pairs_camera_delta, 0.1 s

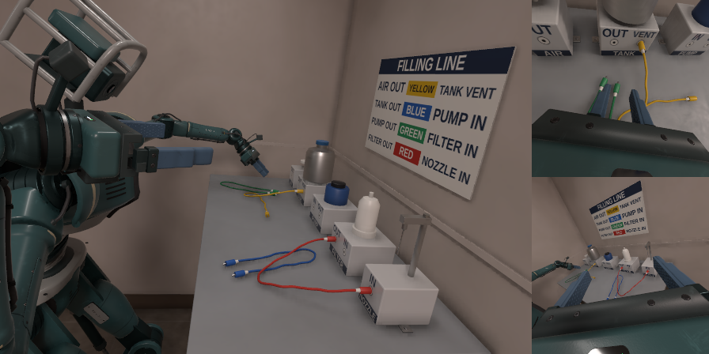R -117 -46 428, 70 -7 71, 68 35 -64, 110. L -4 -19 1435, 65 75 8, -18 26 -95, 34. Base. Camera 495, 10 -95 -29

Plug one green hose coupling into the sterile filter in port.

L: position x=+3 y=+9 z=+2 rotation rx=+0.0 ry=+0.5 rz=+0.1 | base forward=+0 left=+0 turn_left=+0.0
